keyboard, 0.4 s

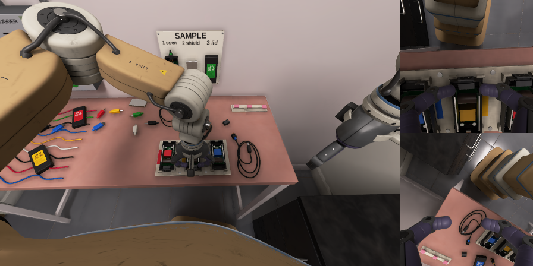R 272 320 163, 0 100 0, -86 0 -51, 42, tips 0 -30 131, 0 29 131. L -24 502 223, -2 100 -2, -100 -2 -2, 34, tips 0 27 130, 0 -23 131. Base. Head 9 54. Camera 526, 0 81 59, 100 0 0

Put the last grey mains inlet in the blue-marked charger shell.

L> a31 r61 w2 i1 e10 x2 thumb 0 -2 0 index 0 1 -2
